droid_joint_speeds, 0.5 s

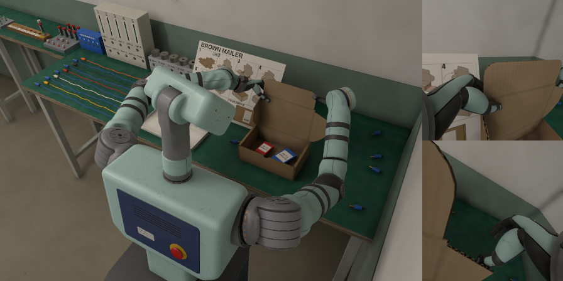R joints 62 22 -5 71 49 -100 67, 695 -212 173, 7 23 -97, 95 -30 0, 46, tips 13 10 105, 18 69 105, 3 68 105. L joints 81 46 -69 76 95 -32 68, 660 31 208, -3 -76 -65, -100 4 0, 0, tips 13 -33 105, 18 -45 106, 3 -45 105. Torso joints 236. Base. Camera -354 -361 1037, 60 40 -70, 51 -86 -5

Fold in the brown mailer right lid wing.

[-0.38, -0.04, 0.15, 0.58, 0.15, -0.11, 0.18, 0.43, 0.000, 0.000, 0.000, 0.000, 0.000, 0.000, 0.000, 0.000, 0.000, -0.03, -0.02, 0.01, -0.03, 0.00, 0.02, -0.05, 1.00, 0.008, -0.050, -0.036, -0.002, 0.031, -0.023, 0.002, 0.020, -0.009, -0.001, 0.000, 0.000, 0.000]
